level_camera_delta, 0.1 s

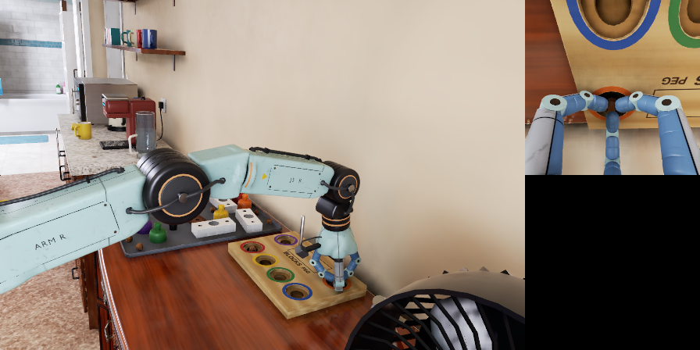R 201 495 793, 14 99 8, 5 -9 100, 12, tips 0 -16 132, 11 6 132, -11 7 132. Base. Camera 1480, 2 30 95, 100 -6 0

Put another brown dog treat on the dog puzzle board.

R500500500500500500506t500496500i503502500m497502500 B500500500
